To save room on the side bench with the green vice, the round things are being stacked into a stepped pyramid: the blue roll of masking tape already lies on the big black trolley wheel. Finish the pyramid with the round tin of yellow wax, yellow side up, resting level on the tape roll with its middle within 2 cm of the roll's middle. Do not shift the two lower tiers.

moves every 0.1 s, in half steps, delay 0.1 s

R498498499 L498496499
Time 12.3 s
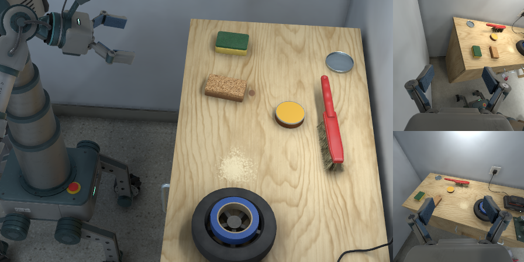C551 R468713483592535519522497402096e391743417 L482752670575554462471475407096e395787687

B505498500
B517494500
L502498497 B531488500
B540485500
R508504486 B540485500
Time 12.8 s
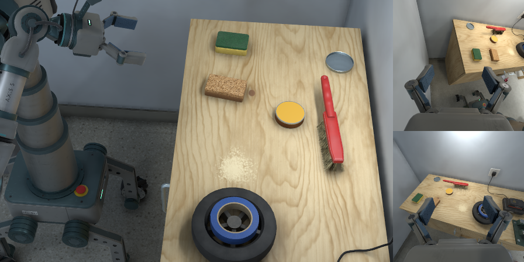C551 R479713479592536519521496402096e402743412 L493752666575554462471475408096e407787682

B531488500
B516494500
hold
hold
hold
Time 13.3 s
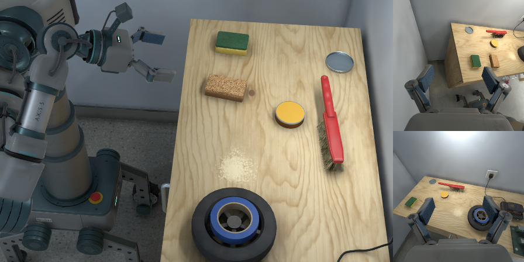C551 R487713473592535519522497402096e411743408 L501751659575555463471476407096e414787677

hold
hold
hold
R494498494
hold
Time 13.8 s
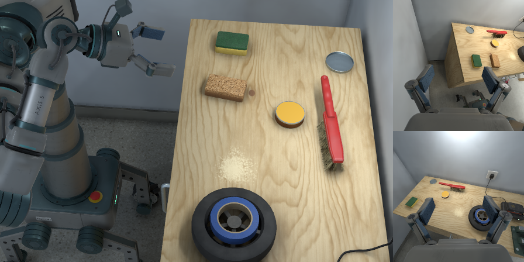C551 R487713475591536519522497402096e411743408 L501752661575554462471475407096e414787678

hold
R520522502500500504500
R539546508500500509500
R553564521498500515500
R557574533497502521500
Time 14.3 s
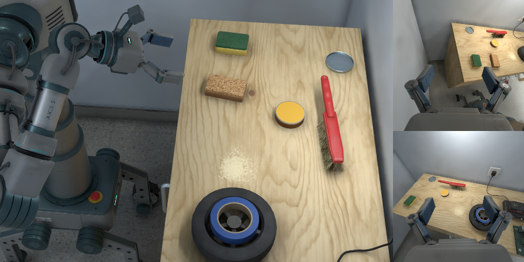C551 R495722476589542519522498402096e418748410 L501752661575555462471475407096e414787678

R560576541496502523500
R558574544495502525500
R557574546497502526500
R556574548498502524500
R556574548496502523500
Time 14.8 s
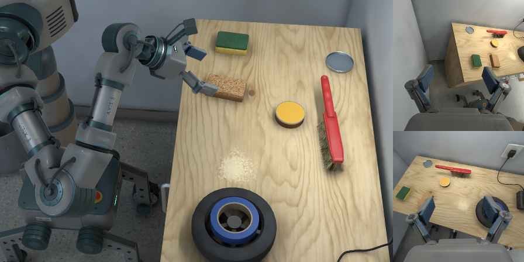C551 R511742487578561517521500402096e438755419 L502752661575555462471475407096e414787678

R554574547495502520500
R554574547498500520500
R554574547498500520500
R555574545496502519500
R557574546496502516500e543530562
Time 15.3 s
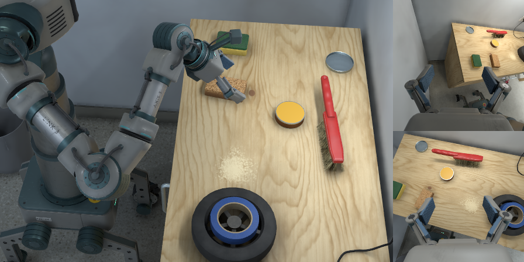C551 R528765502562577513520501402096e456763437 L502752661575555462471475407096e414787678

R557576546498500512500
R554576547499500511500
R553574544498502508500
R556574543499502506500
R557576542500500504500
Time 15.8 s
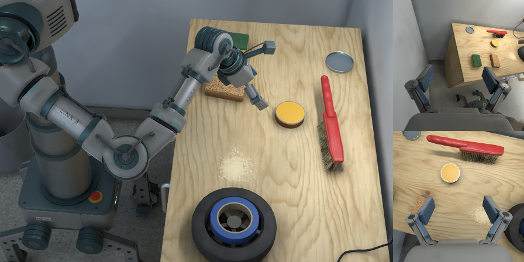C551 R545787515553584511519501402096e465769453 L502752661575555462471475407096e414787678

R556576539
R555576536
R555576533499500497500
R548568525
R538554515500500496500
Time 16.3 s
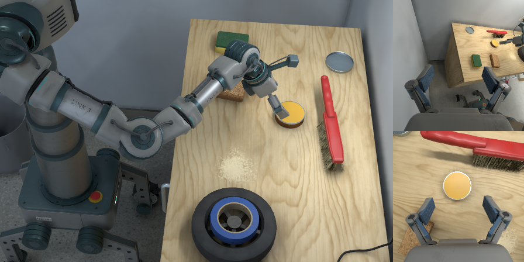C551 R560808525551585510520500402096e470774469 L502752661575555462471475407096e414787678

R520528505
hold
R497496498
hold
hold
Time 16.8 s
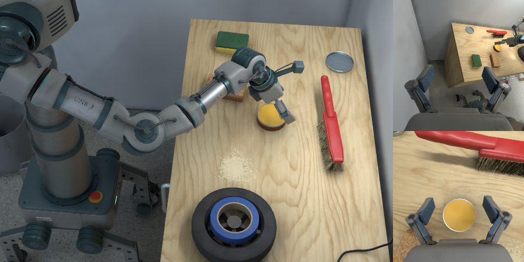C551 R563813526553584510520500402096e470775471 L501752661575554462471475407096e414787678

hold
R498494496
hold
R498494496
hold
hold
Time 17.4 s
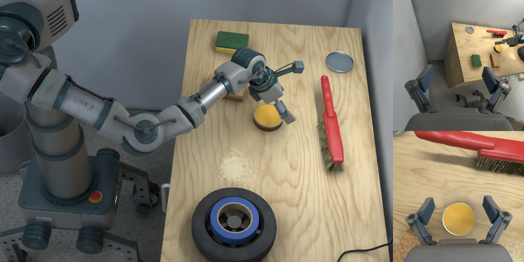C551 R563812526553584511520500402096e470775471 L502752661575554462471475407096e414787678

R472494496500508500500
R448492494500514500500
R437492489500518500500
R437498489500520500500
R454506492500516500500
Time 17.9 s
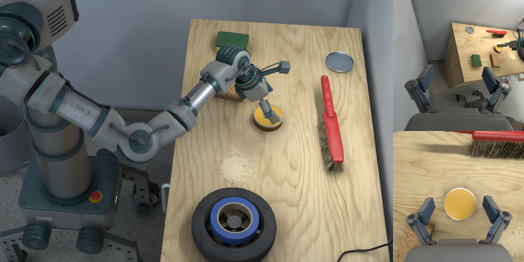C551 R551811524554584504507500400096e466779465 L501752661575554462471475407096e414787678

R475510495500510500500
R488506498
R494502499
hold
hold
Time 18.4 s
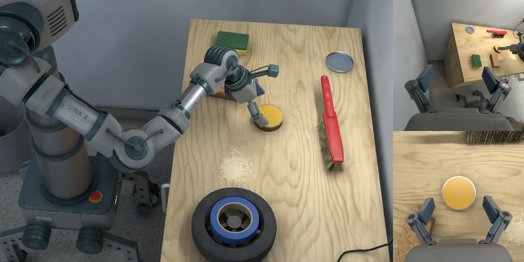C551 R548813524554584501502500400096e465780464 L502752661575554462471475407096e414787678

R508512498502502501500
R517526498
R519530499499500502500
R517526498
R513520498
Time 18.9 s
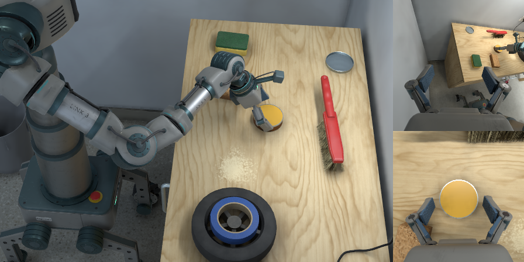C551 R552820524553585501502500400096e465781467 L502752661575555462471475407096e414787678

R508514498
R504506498
hold
hold
R497496498501500498481
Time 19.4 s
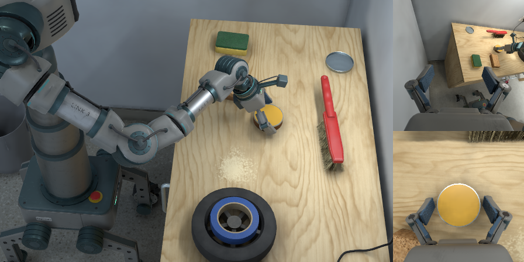C551 R553822524553585501502500400096e465782469 L502752661575554462471475407096e414787678

hold
hold
hold
hold
hold
R498472499500502500500
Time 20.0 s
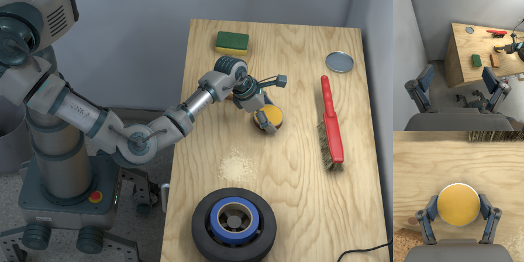C551 R553822524554584501502500400079e465782468 L502752661575554462471475407096e414787678

R498446496
R495438488500502500500e509484496
R487448474500506500500
R477466452500508500500
R468482431500510500500
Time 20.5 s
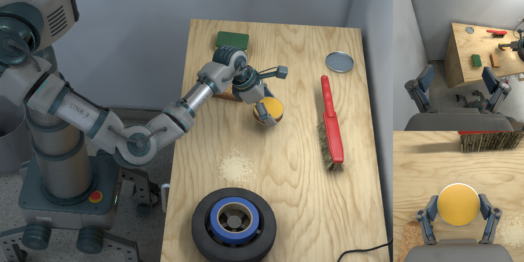C551 R551810518554584499498500400079e465779463 L502752661575554462471475408096e414787678

R463490424500510500500
R464490422500512500500
R462482418499514502500
R459472414499514502500
R459466410500516500500
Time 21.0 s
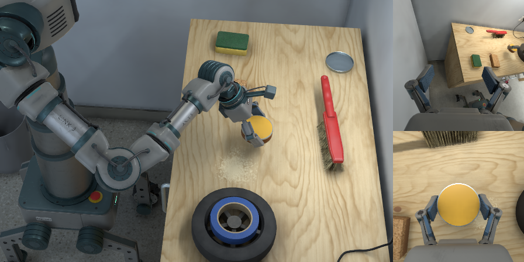C551 R541806497553584492486500401079e456778446 L502752661575554462471475408096e414787678

R458466409500518500500
R459468407502518501500
R457472406501516503500
R457476406499516502500e450486451
R457482406500516500500
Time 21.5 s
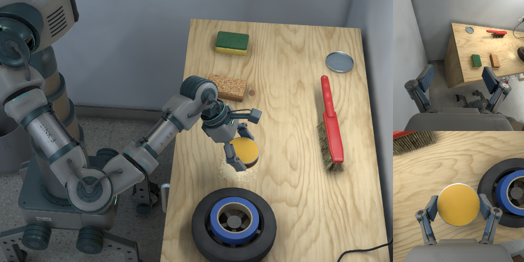C551 R531799474552584485472500404079e446774433 L502752661575554462471475408096e414787678

R456490404500514500500
R455494405499512502500
R462496418499510502500
R469498434500508500500
R482498462
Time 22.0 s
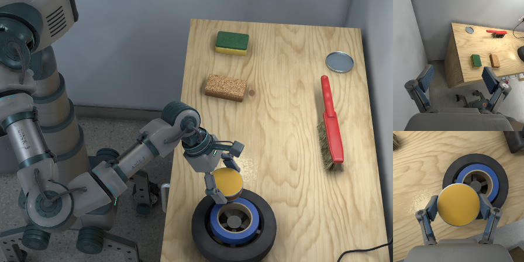C551 R519797449550584479461500408079e426767418 L501752661575554462471475407096e414787678

R494498487500502500500
hold
hold
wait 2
R497496501
R496496502
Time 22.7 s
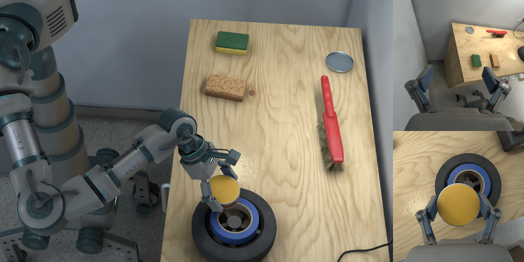C551 R519797447549584479460500408079e425766417 L502752661575555462471475407096e414787678

hold
hold
hold
R509500480
R522504462
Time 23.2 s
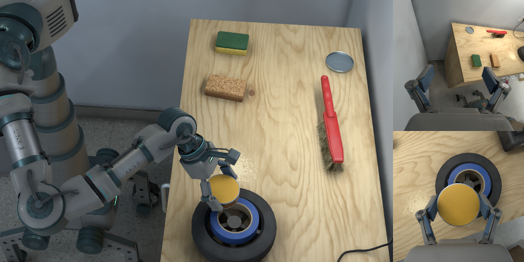C551 R520798446549584479461500408079e425766417 L501752661575554462471475407096e414787678

R528510456
R527514458
R518518469
R510520483
R502518492
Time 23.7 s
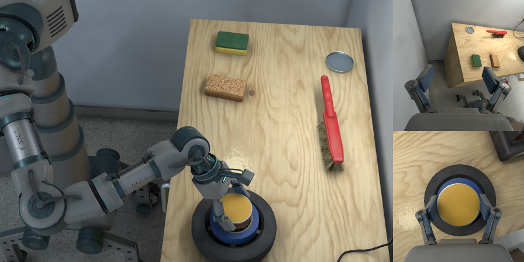C551 R526803437549585479460500408079e426767418 L502752661575555462471475407096e414787678

R498512499
R496504500
hold
hold
hold
R498498499500500500517
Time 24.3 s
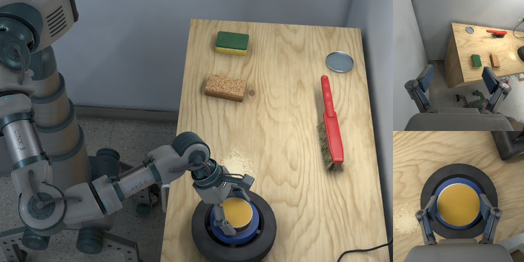C551 R526805437549584479460500408079e425767418 L502752661575555462471475407096e414787678

hold
hold
hold
R492486502
R480464507
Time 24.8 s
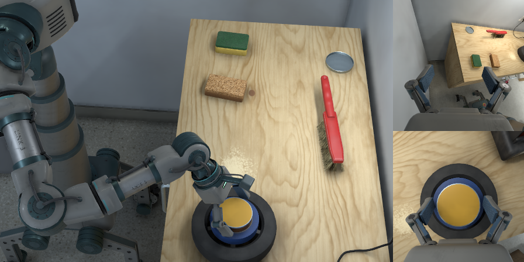C551 R526805437549584479460500408096e425767417 L502752661575555462471475407096e414787678

R467442513
R457428519
R449424521
R444426521
R444432521
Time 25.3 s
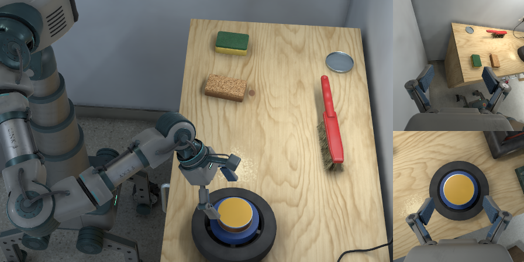C551 R515788442550584479461500408096e420759413 L502752661575554462471475407096e414787678

R450440520
R463458513
R483480506
R495494501
hold
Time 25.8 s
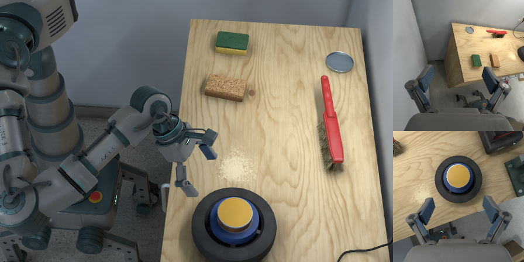C551 R506778445550584479461500408096e418755411 L501752661575554462471475407096e414787678

hold
hold
hold
hold
hold
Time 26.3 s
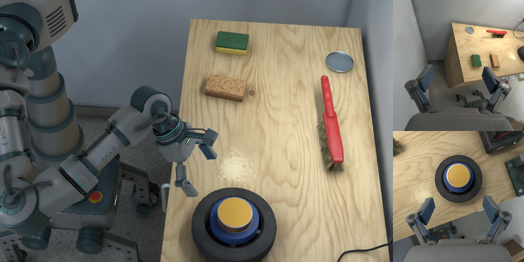C551 R506778445549584479461500408096e418755411 L501752661575554462471475407096e414787678

hold
hold
hold
hold
hold
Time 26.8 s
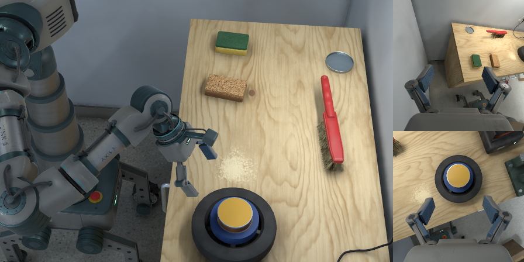C551 R506778445549584479461500408096e418755411 L502752661575554462471475407096e414787678

done
